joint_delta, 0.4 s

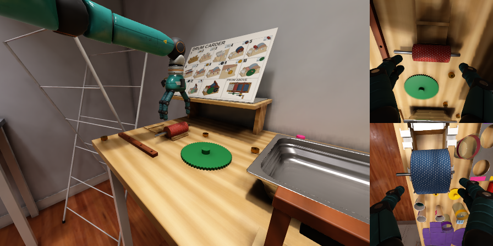R joints 82 95 -65 68 101 -99 -9, 422 -596 1089, 1 0 -100, 100 3 1, 110, tips 0 -64 145, 12 63 147, -12 63 147. L joints 84 77 -80 69 -78 83 11, 517 468 962, -1 -1 -100, 100 1 -1, 114, tips 0 66 146, 12 -65 146, -12 -65 146. Torso joints 483. Base. Head 46 17. Camera 173 67 1083, 67 68 -30, 72 -70 0

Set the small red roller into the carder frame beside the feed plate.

R500497500497499500499501t500500500i500500500m500500500 L500502500502500501500501t500500500i500499500m500499500 B500500500
